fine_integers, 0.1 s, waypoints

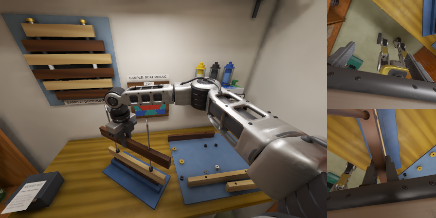R 505 -104 220, 0 -1 -100, 48 -88 0, 18. L 330 219 446, 0 0 -100, 0 -100 0, 110. Base. Head -32 29. Camera 117 -48 579, 74 -47 -48, -53 -85 0
50527,-10426,21954,30378,7796,-87,1789,33002,21935,44585,31411,17,-3,11000,0,0,0,-5595,5001

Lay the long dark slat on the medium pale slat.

50527,-10426,15354,30372,7804,-99,44,32990,22040,44561,31413,16,-4,11000,-2,-6,-1,-5642,5081
